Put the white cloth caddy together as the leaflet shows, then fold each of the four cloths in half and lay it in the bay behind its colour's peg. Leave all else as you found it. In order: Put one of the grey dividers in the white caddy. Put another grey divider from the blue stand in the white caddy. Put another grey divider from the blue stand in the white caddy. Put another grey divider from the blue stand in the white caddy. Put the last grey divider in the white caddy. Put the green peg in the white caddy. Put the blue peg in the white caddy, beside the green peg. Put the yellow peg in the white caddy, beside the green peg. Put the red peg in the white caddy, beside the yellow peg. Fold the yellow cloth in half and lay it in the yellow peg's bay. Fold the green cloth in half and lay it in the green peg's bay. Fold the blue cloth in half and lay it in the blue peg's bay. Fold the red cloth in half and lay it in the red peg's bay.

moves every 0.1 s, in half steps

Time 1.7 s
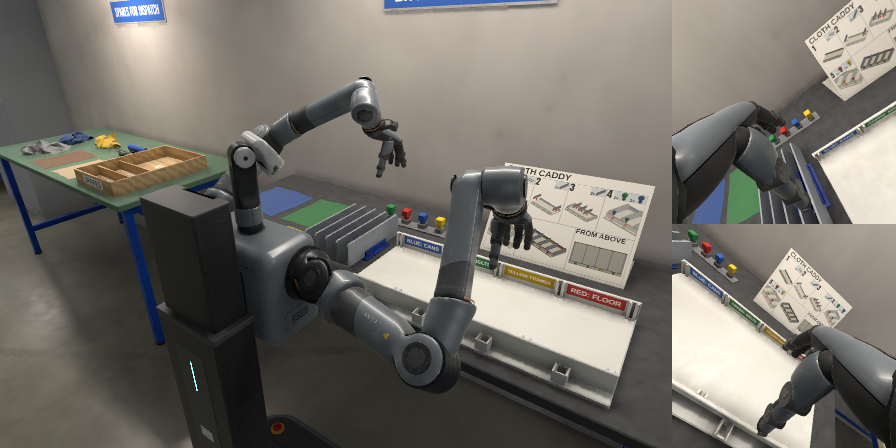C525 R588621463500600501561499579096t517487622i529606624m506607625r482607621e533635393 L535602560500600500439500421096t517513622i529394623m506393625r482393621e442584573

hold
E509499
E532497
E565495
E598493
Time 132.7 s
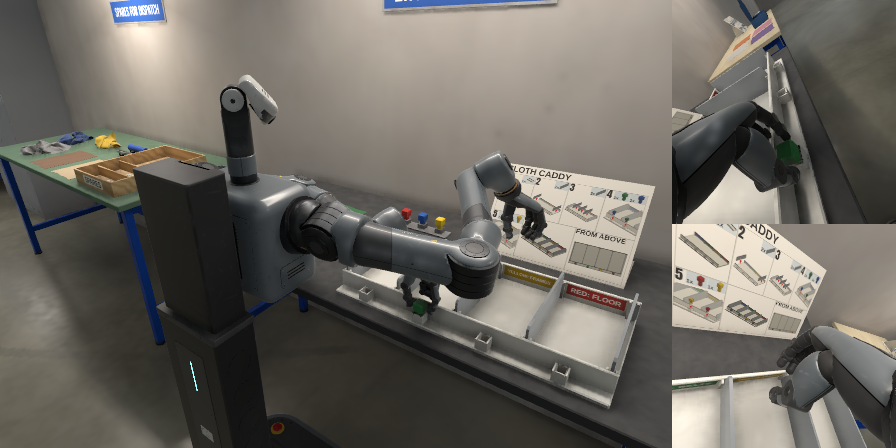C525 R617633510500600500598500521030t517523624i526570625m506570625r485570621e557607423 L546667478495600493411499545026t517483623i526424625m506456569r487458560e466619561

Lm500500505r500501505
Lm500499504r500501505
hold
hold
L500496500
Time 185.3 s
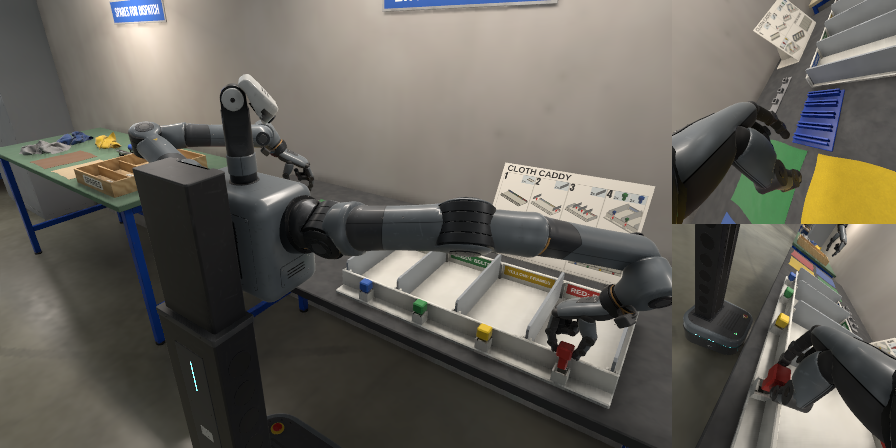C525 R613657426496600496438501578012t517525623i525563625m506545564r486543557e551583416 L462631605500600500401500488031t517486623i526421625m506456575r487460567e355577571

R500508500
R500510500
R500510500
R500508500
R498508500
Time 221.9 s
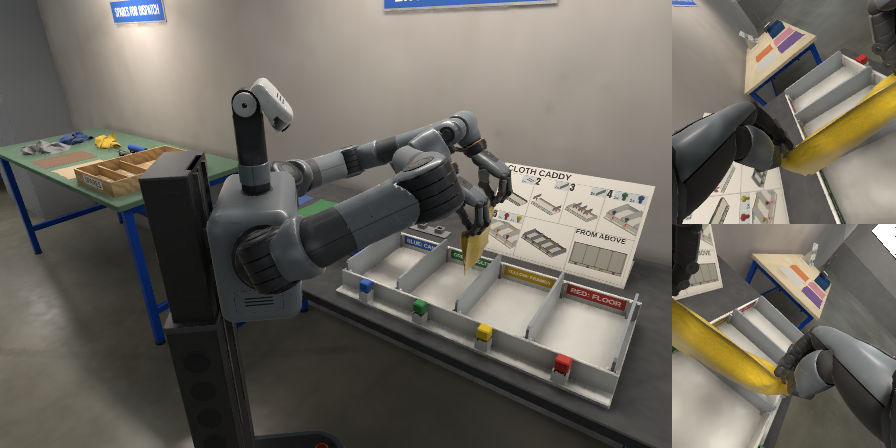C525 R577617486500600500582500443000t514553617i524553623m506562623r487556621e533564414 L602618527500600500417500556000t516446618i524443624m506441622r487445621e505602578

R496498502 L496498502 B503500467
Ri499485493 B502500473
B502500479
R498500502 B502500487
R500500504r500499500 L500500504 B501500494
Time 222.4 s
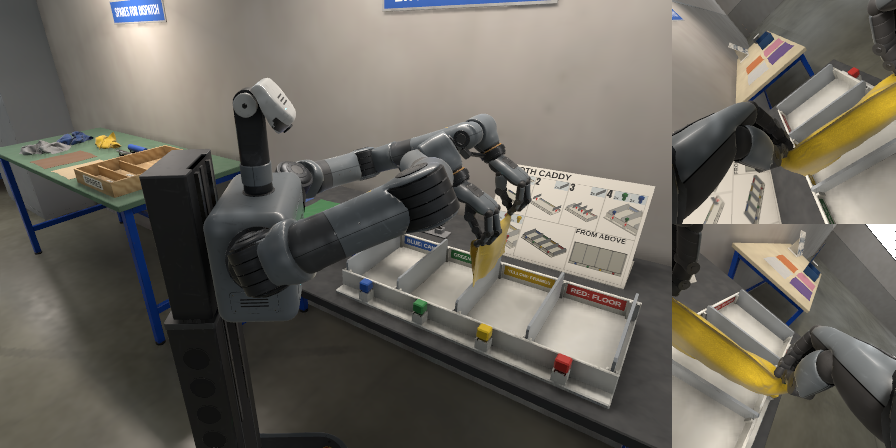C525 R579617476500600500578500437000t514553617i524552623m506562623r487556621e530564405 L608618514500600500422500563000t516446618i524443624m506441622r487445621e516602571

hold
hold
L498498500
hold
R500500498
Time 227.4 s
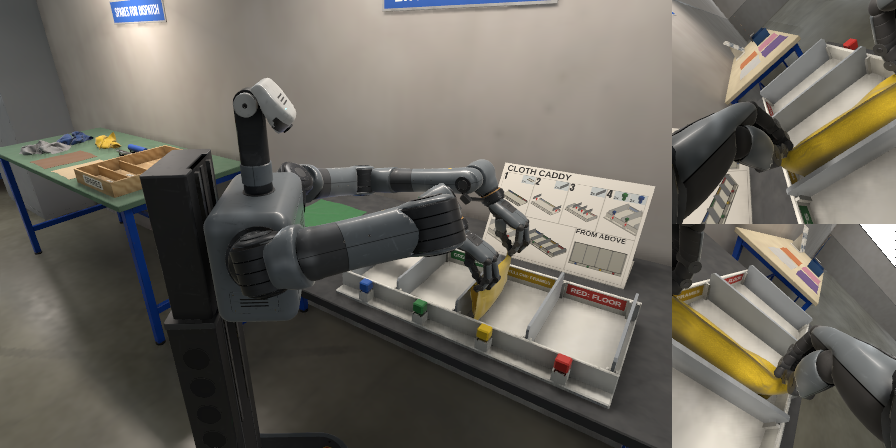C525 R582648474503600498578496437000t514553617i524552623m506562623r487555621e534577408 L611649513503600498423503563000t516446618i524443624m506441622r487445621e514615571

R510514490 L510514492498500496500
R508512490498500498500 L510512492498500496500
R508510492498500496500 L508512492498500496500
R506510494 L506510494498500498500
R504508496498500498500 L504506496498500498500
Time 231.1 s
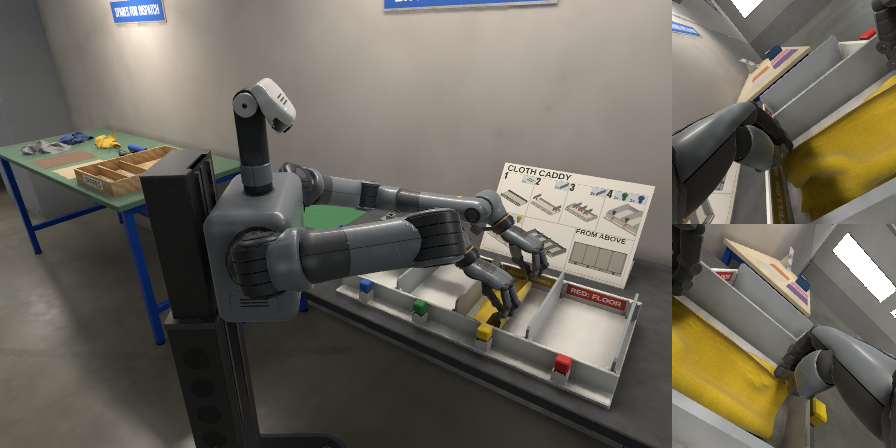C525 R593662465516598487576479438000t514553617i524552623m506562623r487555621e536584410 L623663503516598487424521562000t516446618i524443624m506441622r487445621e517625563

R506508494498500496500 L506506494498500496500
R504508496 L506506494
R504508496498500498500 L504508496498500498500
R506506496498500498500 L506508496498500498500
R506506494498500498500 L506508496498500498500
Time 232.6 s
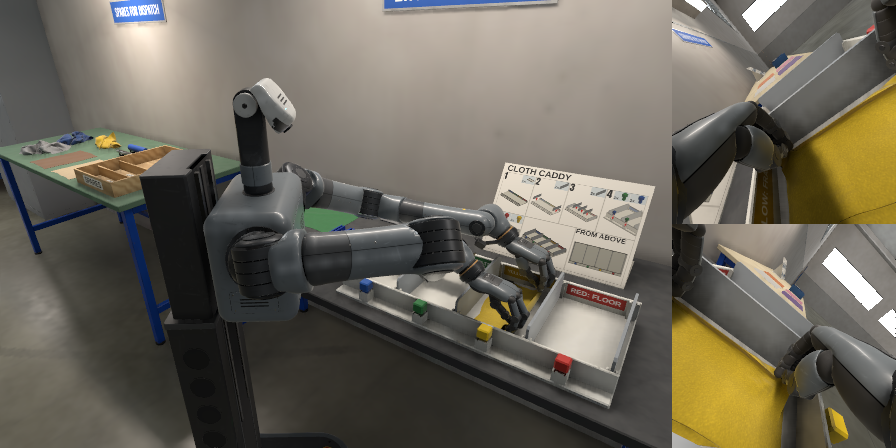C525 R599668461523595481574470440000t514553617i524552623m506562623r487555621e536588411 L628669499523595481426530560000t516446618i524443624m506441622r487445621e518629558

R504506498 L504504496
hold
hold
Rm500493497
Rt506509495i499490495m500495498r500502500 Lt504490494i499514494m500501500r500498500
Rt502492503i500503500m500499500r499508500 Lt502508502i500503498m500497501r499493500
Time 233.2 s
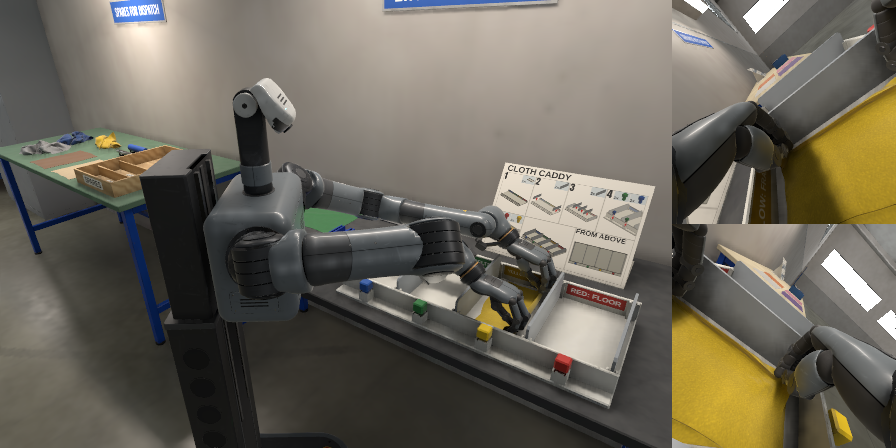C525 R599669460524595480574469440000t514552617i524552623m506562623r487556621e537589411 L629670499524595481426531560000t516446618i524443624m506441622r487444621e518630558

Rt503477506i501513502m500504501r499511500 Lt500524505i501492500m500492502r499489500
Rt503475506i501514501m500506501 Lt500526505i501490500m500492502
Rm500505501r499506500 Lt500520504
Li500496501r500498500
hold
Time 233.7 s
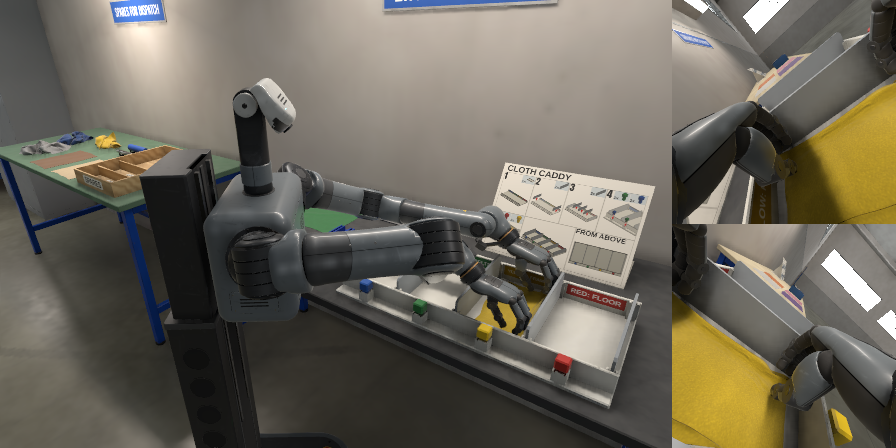C525 R599669460524595480574469440024t517527623i525567624m506567624r486567621e536589411 L629670499524595481426531560023t516473624i525433625m506434624r486433621e518630558

hold
Lm500499501
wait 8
R500488500502500502500e498484496 L500490500
R498476500 L498476500502500502500
R496466500504500504500 L496464502504500506500
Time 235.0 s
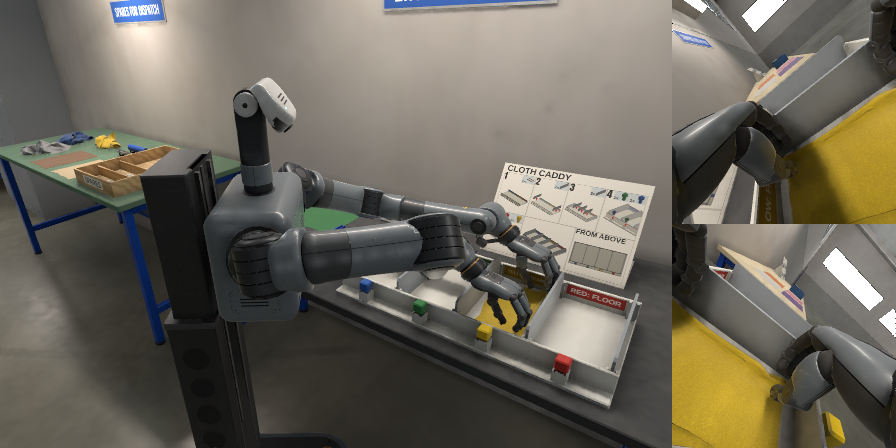C525 R599665461522596482574471440024t517527623i525567624m506567624r486568621e536586411 L629667499523596481426529561024t516474624i525433625m506433625r486433621e519629558

R496458502506500506500 L494456504506500508500
R496452502506500508500 L494450504506500506500
R496452504506500508500 L494452504506500508500
R494452506506500508500 L492452506508500510500
R490454506506500510500e492468490 L490450508508500510500
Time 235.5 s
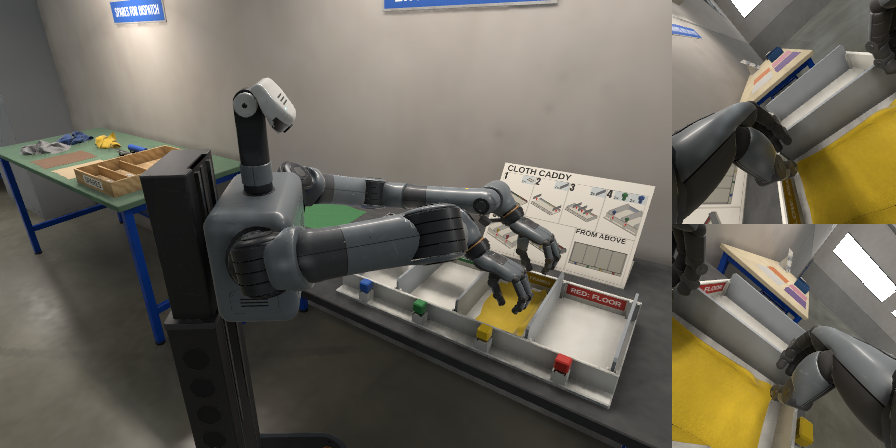C525 R597653462515598488576481438024t517527623i525567624m506567624r486568621e535580406 L626654500515598488424519562024t516474624i525433625m506433625r486433621e521622560

R490452506506500510500 L490452508508500510500
R490452508508500510500 L490452508508500510500
R490454508508500512500 L490452508508500510500
R490454508508500512500 L488452508508502510500
R492454506508502510500 L490454508508500510500
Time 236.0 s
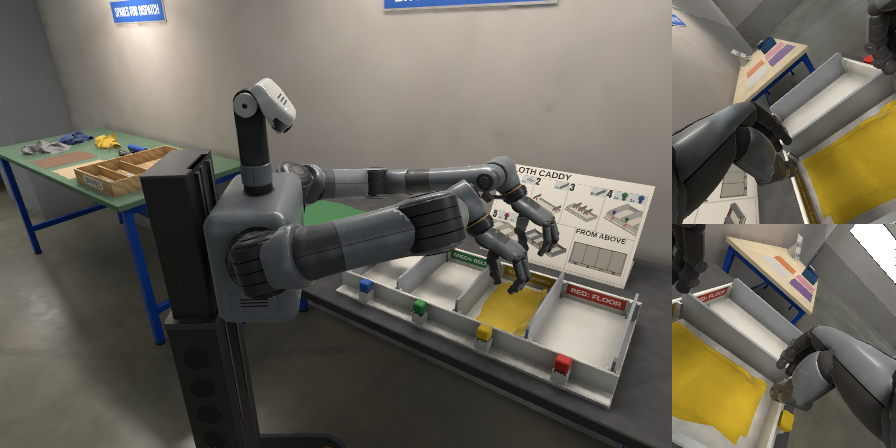C525 R594640464505600496577493437024t517527623i525567624m506567624r486568621e533573402 L623641503506600495423507563024t516474624i525433625m506433625r486433621e524614560

R492456508506500510500 L490458508508500510500e510462498
R492464506506500508500 L492466506506500508500e508468498
R494474504504500506500 L494472504504500506500e506480496
L496486502e504494496
R500496500 L498496500502500502500
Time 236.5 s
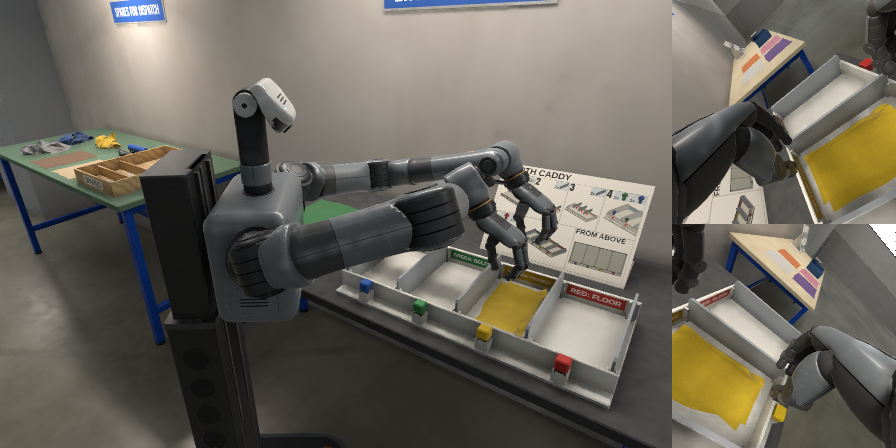C525 R592633466500600500578500437024t517527623i525567624m506567624r486568621e532570401 L621634505500600500423500563024t516474624i525433625m506433625r486433621e526607559

L500500500
hold
hold
L500500500 B493500500
B480500500
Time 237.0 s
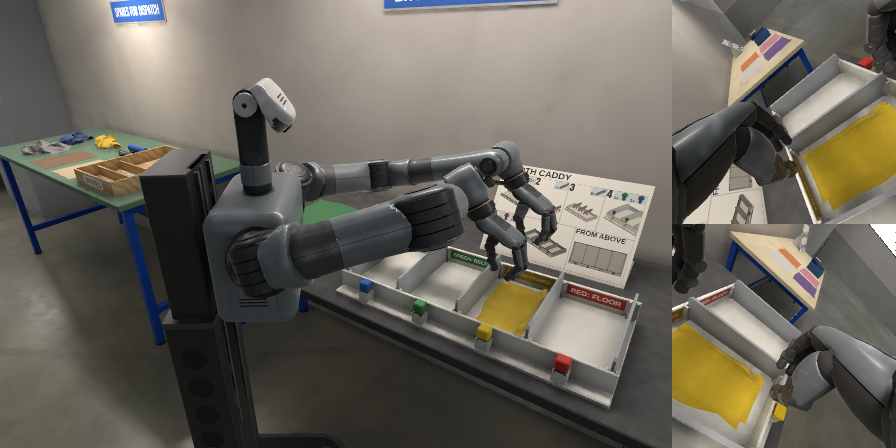C525 R591633466499600500578500437024t517527623i525567624m506567624r486568621e531570401 L620635505499600500423499563024t516474624i525433625m506433625r486433621e525607559

B467500500
B456500500
B447500500
B441500500
B439500500
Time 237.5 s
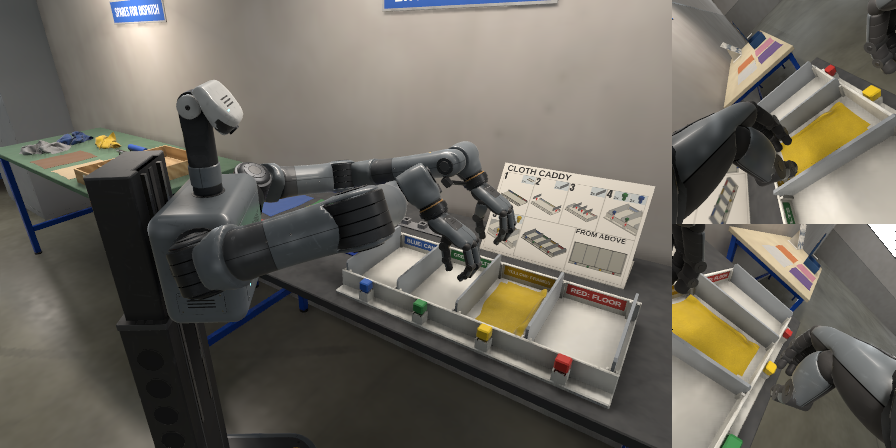C525 R562632466500600500578500437024t517527623i525567624m506567624r486568621e506570401 L591633505500600500423500563024t516474624i525433625m506433625r486433621e500607559

R504504500 B441500500
B446500500
B454500500
B465500500
B477500500
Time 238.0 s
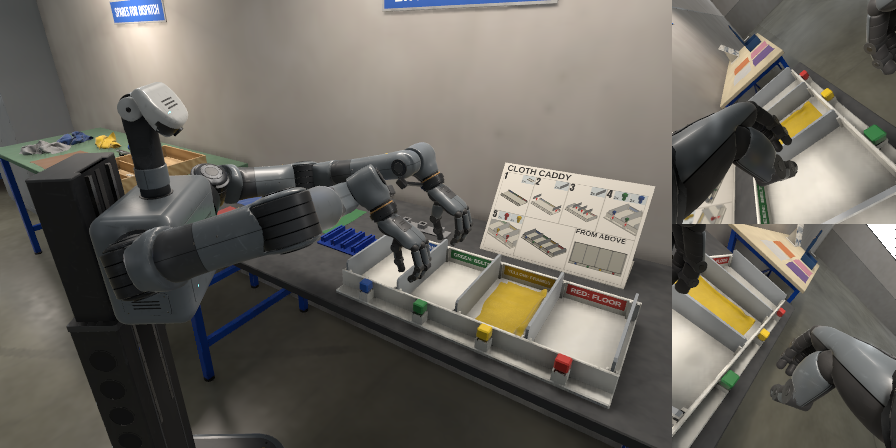C525 R536632467500600500578499437024t517527623i525567624m506567624r486568621e478570402 L566633505500600500422500563024t516474624i525433625m506433625r486433621e472607559

hold
B500500504
B503500511
B504500521
L494496504 B506500530
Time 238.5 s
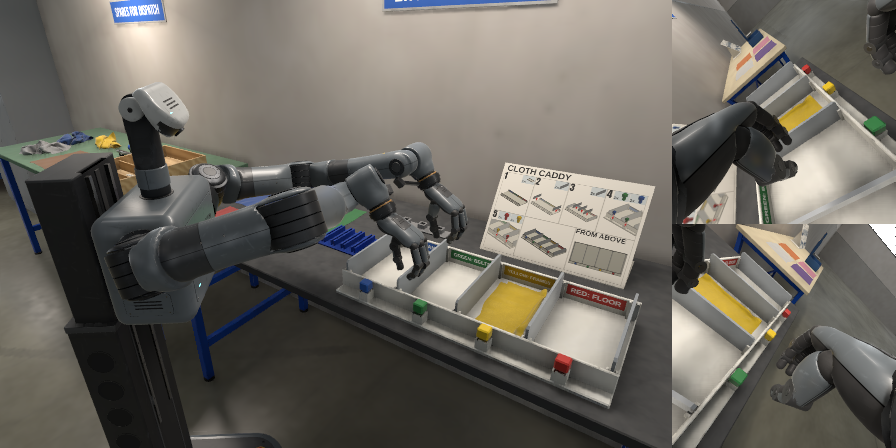C525 R538633472500600500580500440024t517527623i525567624m506567624r486568621e479570404 L565634512500600500420500560024t516474624i525433625m506433625r486433621e468607562

R496498504 B507500538
R500500504 B508500544
R502502502 B510501551
L502500502 B512501557
R500500502 B513501562
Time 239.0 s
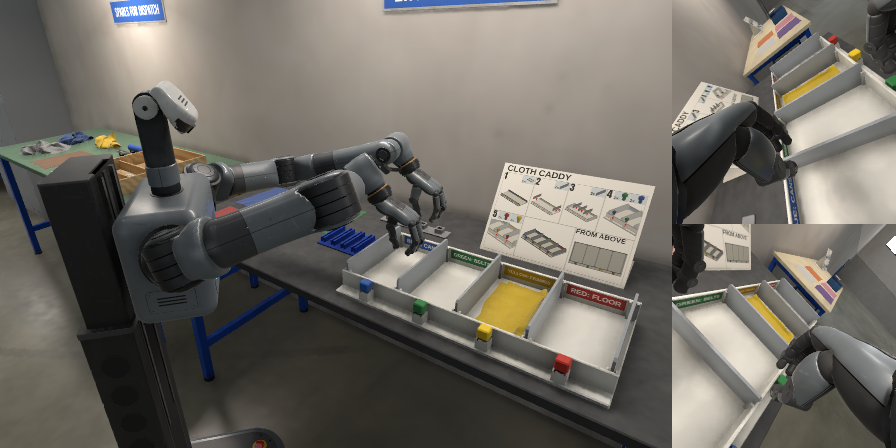C525 R539633502500600500590500457024t517527623i525567624m506567624r486568621e493570423 L558634546500600500410500544024t516474624i525433625m506433625r486433621e455607575

B513501567
L498500501 B514501572
R497498501 B515501575
B515501578
R499500502 B515501580
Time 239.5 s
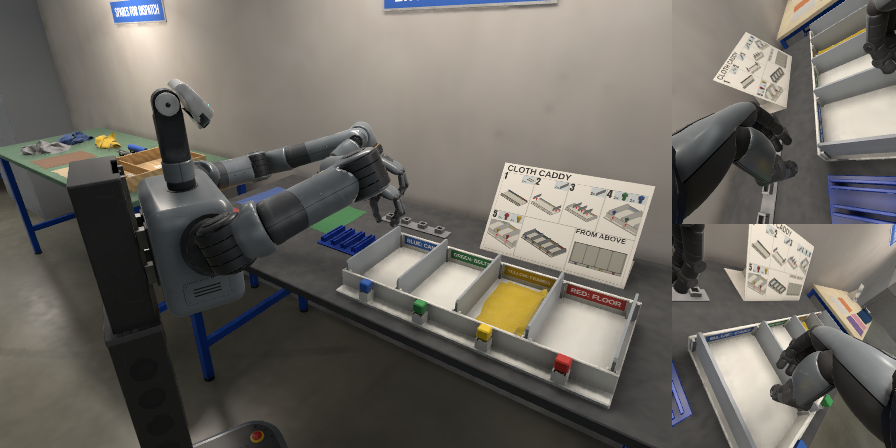C525 R530633545500600500599500484024t517527623i525567624m506567624r486568621e509570455 L537634593500600500401500517024t516474624i525433625m506433625r486433621e430607591

B516501582
B516502583
B516502582
B516502579
B515501576
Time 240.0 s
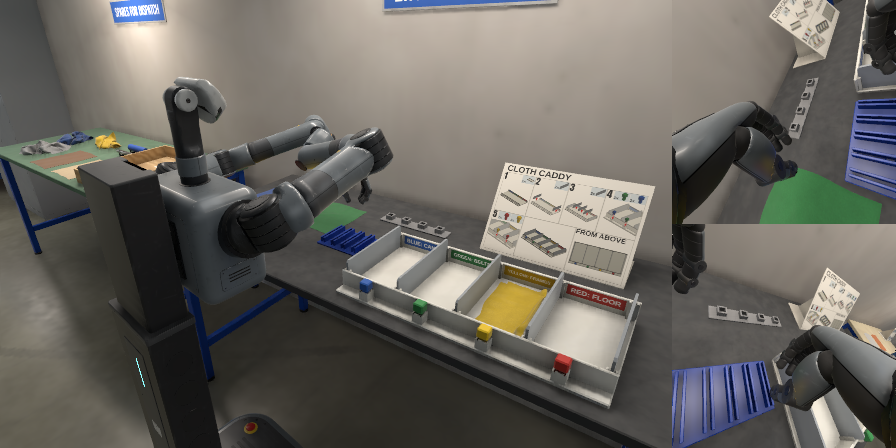C525 R508633587500600500599500515024t517527623i525567624m506567624r486568621e515570495 L499634634500600500401500485024t516474624i525433625m506433625r486433621e398607600

B514501573
B514501570
B513501566
B512501560
B511501554
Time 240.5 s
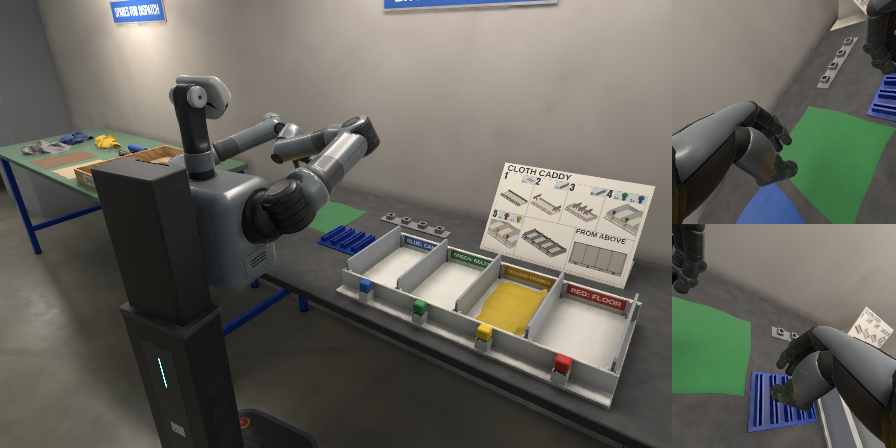C525 R481633615500600500592500540024t517527623i525567624m506567624r486568621e511570528 L460634658500600500408500461024t516474624i525433625m506433625r486433621e370607599

R502498496 B509501547
L503498496 B507501540
L503498496 B506501532
B505501525
R502500499 B504501517
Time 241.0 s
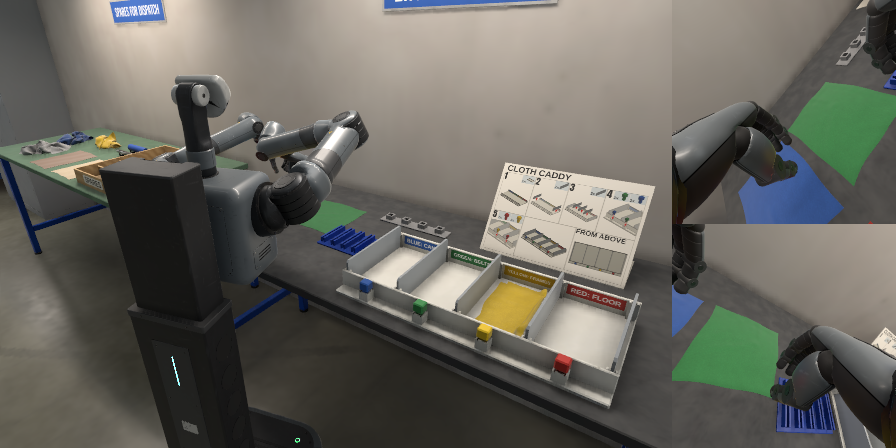C525 R464633625500600500586500551024t517527623i525567624m506567624r486568621e505570546 L438634666500600500414500449024t516474624i525433625m506433625r486433621e355607595

R504500499 L504500500 B502501509
hold
L503498497
hold
hold
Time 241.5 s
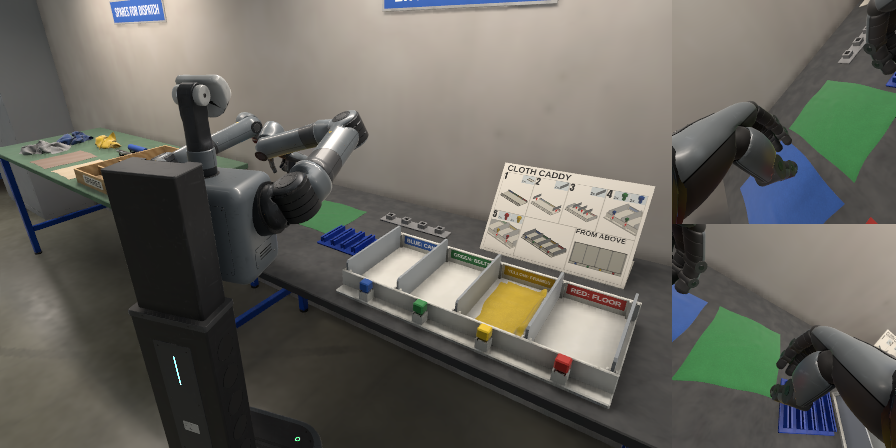C525 R464633626500600500585500552024t517527623i525567624m506567624r486568621e504570547 L437634666500600500414500448024t516474624i525433625m506433625r486433621e354607595

hold
hold
hold
R507504502500498500500t500496500i500503500m500503500r500503500 L504504500500498500500t501502500i500499500m500498500r500498500 B500500500
R512510504500496500500t500491500i501509500m500509500r499509500 L509510501500496500500t501507500i501493500m500493500r499492500
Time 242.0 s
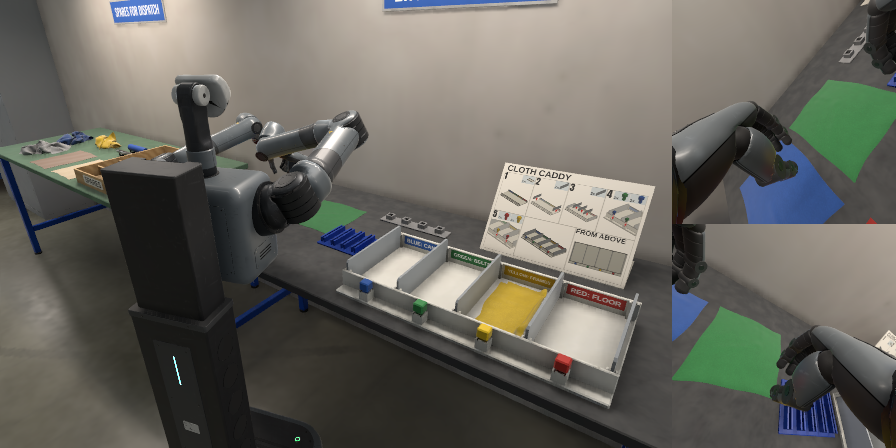C525 R465633626500600500585500553028t517525623i526569624m506569624r485569621e505571547 L438634667500600500415500448026t517475624i525432625m506431625r486432621e354607595

R518518508500496500500t500490500i501510500m500510500r499510500 L513518501500494500500t500511500i501490500m500490500r499489500
R525522510500494500500 L518522502500494500500
R530524512500492500500t500496500 L522526502500492500500
R532526512501492502500 L525528504500490500500
R533530513501492502500 L525530504500490500500i500499500
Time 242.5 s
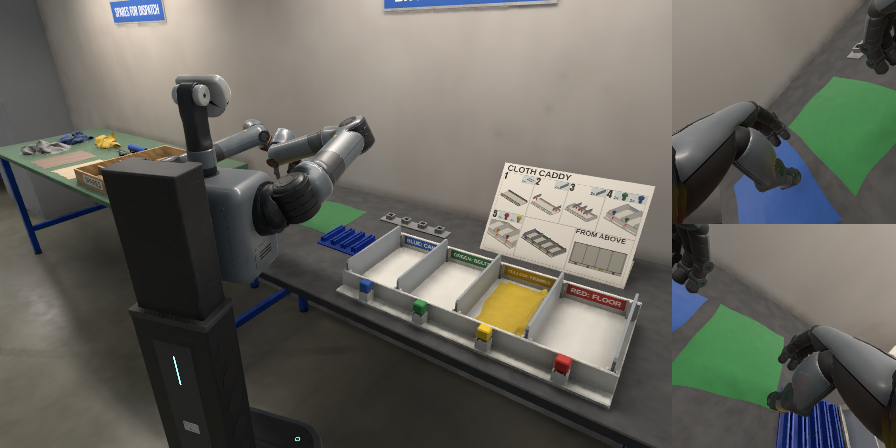C525 R472640629500600500581500558046t517516623i526578624m506578624r485578621e509574546 L443641668500600499419500441045t516485624i526423625m506422625r485422621e358610595

R533530515500490500500 L525532504500490500500
R533530515500490500500 L523532504502490499500
R535530513500490500500 L525530504502492499500
R535530513500490500500 L524530502500490500500
R535530515503492501500e512508493 L525530504500490500500
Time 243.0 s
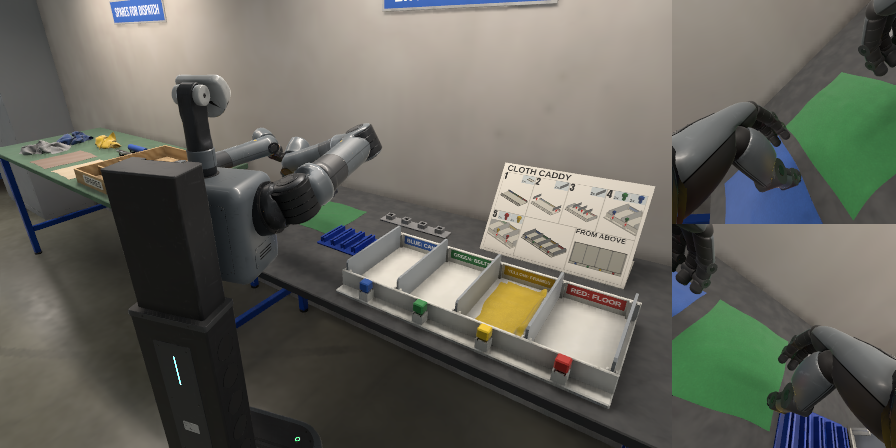C525 R482649634500600499575500566046t517516623i526578624m506578624r485578621e513579544 L450650669500600499425500434046t516485624i526422625m506422625r485422621e363614595

R533530515503492501500e512510493 L525532504500490500500
R533528515500490500500 L523532504500490500500
R535530513500490500500 L525530504502490499500
R535530513500490500500 L524530502502490499500
R533530513500492500500 L522532502500490500500
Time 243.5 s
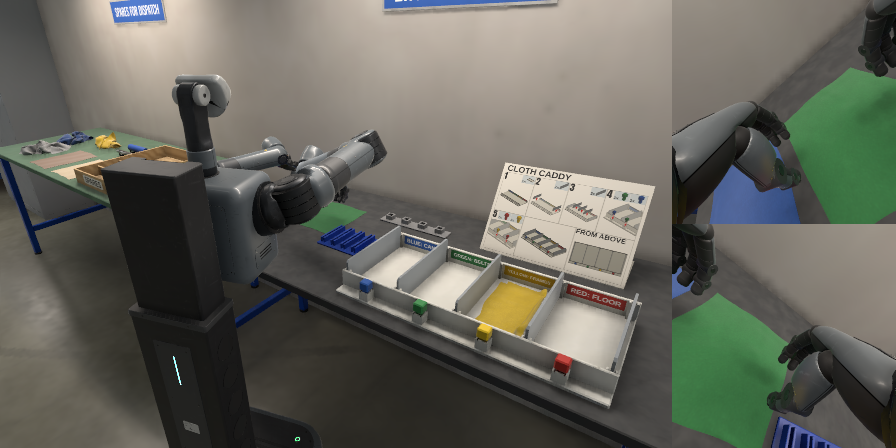C525 R492657638500600499569500572046t517516623i526578624m506578624r485578621e517583543 L457659670500600500432500427046t516485624i526422625m506422625r485422621e370617595

R531530514503492501500 L522532502500492500500
R530532512503492501500 L518534504500494500500
R528534511500492500500 L514534503502494499500
R521536509500494500500 L511534500502494499500
R513538506 L506536500
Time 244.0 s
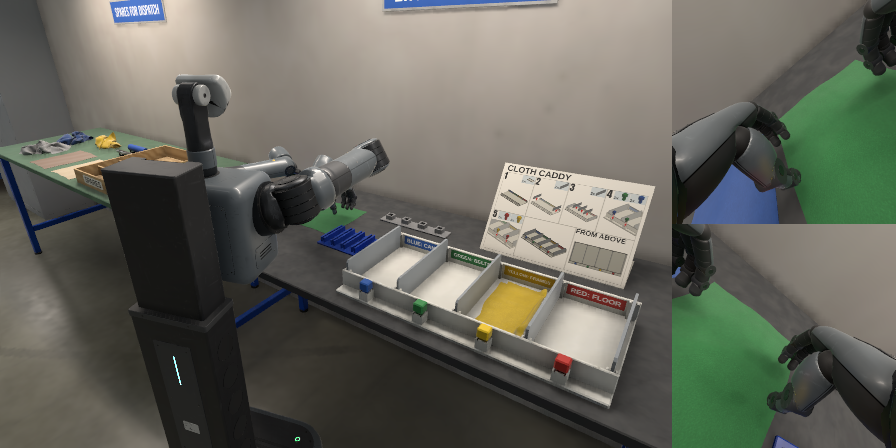C525 R499667641500600500564500577046t517516623i526578624m506578624r485578621e518589542 L461668670500600500436500423046t516485624i526422625m506422625r485422621e376620593

R508536504500498500500e497514503 L504532500
R504534500e497514503 L502526499
R500526500e497514503 L502522499
R500518500e498506501 L500516500500498500500
R500510500 L500508500
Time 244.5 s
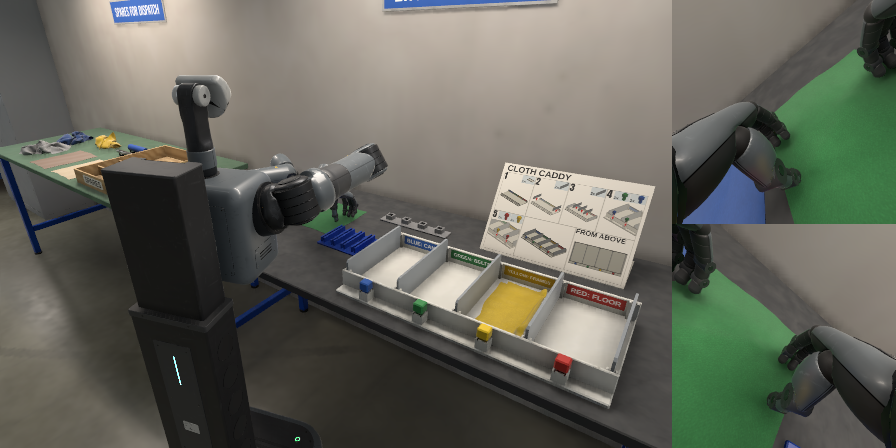C525 R500674641500600500564500577046t517516623i526578624m506578624r485578621e517593544 L461675671500600500437500422046t516485624i526422625m506422625r485422621e378623592

hold
hold
hold
R500502500 L500504500
R500508500 L500508500
R499512498 L500512500
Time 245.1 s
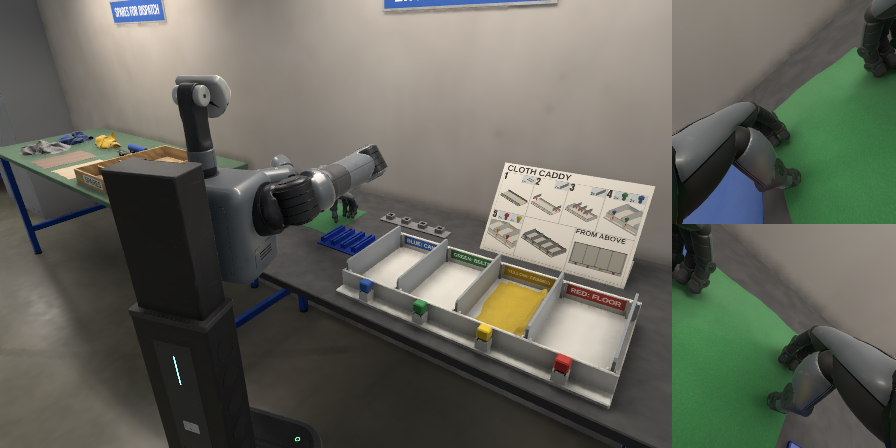C525 R500675641500600500564500577046t517516623i526578624m506578624r485578621e517593544 L462676671500600500437500422046t516485624i526422625m506422625r485422621e379624592

R499514498 L500514500
R500512500 L499512498
R499510498 L499508498
Ri500501501 L500508500
Rm500501501 L501510502m500500499
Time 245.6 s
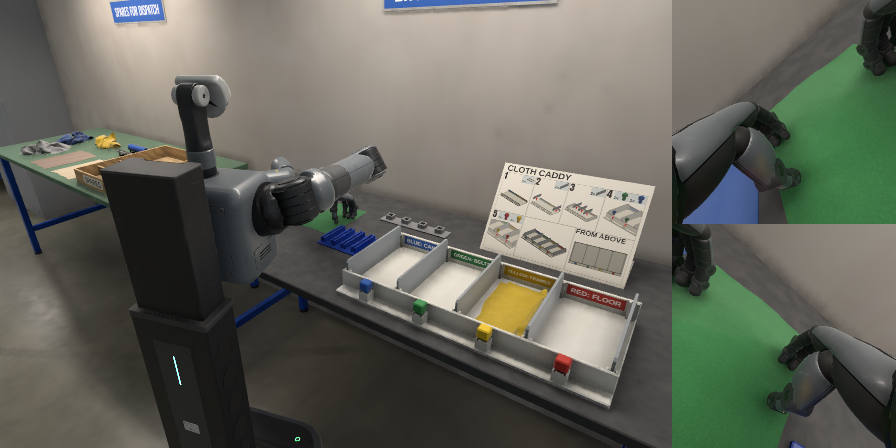C525 R500676641500600500564499577046t517516623i526578624m506578624r485578621e517594544 L462678671501600500437501422046t516485624i526422625m506422625r485422621e379625592

L501510502
hold
Lt501499500
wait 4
Li500499499
hold
hold
L500510500t501498499
Li500501501m500500501
hold
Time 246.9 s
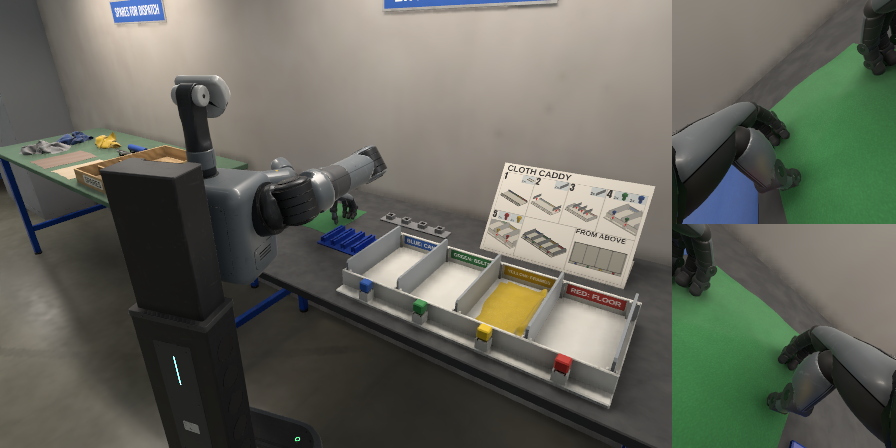C525 R500676641501600501564499577046t517515623i526578625m506578625r485578621e517594544 L461678670500600500437500423046t517484623i526421624m506421624r485422621e379625592

R500508500500500500500t500505500i500495500m500495500r500495500 Lt500495500i500505500m500504500r500505500
R500510500502500499500 Lm500505500
Ri499494500m500495500r500495500 Lt500496501i500505500r500505500
R502510499500500500500t501505500i499494500m500495500r500495500 Li500504500m500505500r500506500
R503508501t501505500i499494500m500495500r500494500 Lt500496500i500504500m500505500r501506500
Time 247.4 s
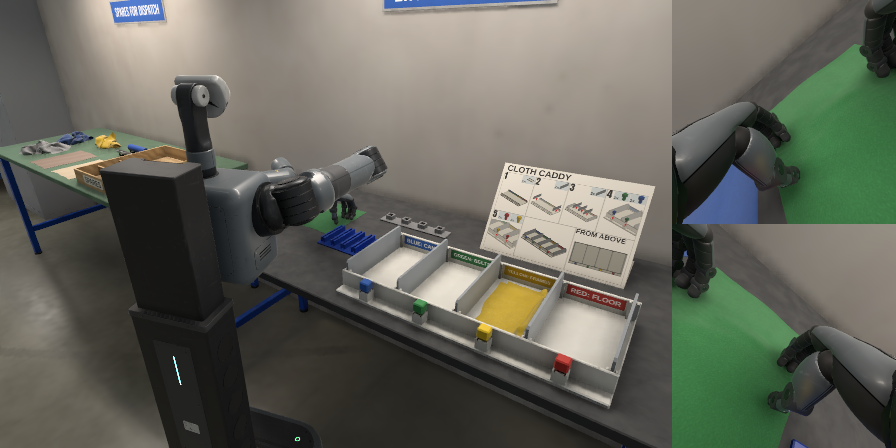C525 R499676641501600502564498577039t516517624i526571625m506573625r485572621e517594544 L462678670501600500437501423038t517481624i526427625m506425625r485428621e379625591

Ri499494500m500495500r500495500 L499512503t500495500i500505500m500505500r501506500
R503510503t501506500i499494500m500495500r501494500 Lm500505500r501506500
Ri499494500m500495500r500494500 L499510503t500494500i500505500m500505500r501506500
Rt501502500i499493500m500495500r501494500 Lt500499500i500505500m500506500r501506500
Ri499492499m500495500r501494500 Li500505500m500506500r501506500
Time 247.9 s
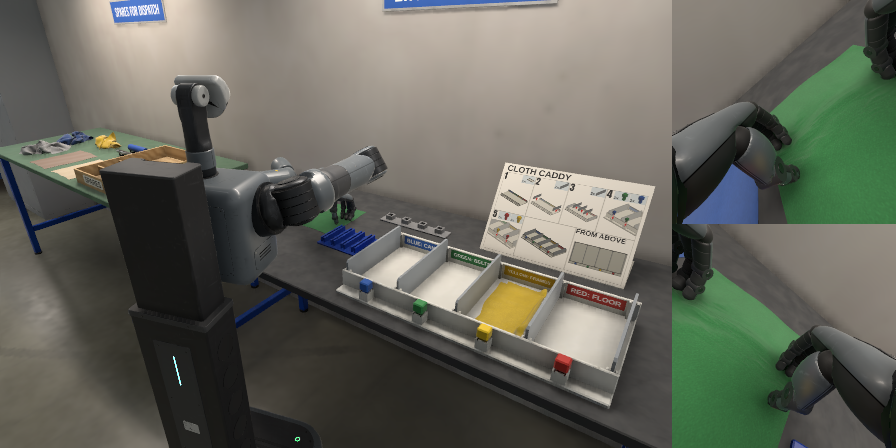C525 R499676641501600502564498577031t516517624i525565626m506565625r486563621e517594544 L462678670500600500437500423032t516481624i525433625m506430625r486438621e379625592

R503510501i499491499m500495500r501494500 Li500505500m500506500r501506500
Ri500497499m500494500r501494500 Li499505500m500501500r501506499
Rm500494500r501494500 Li499505500m500500499r501506499
Rm500494500r501494500 Li499506500r501506500
Rm500494500r501494499 Li499506500r500505500
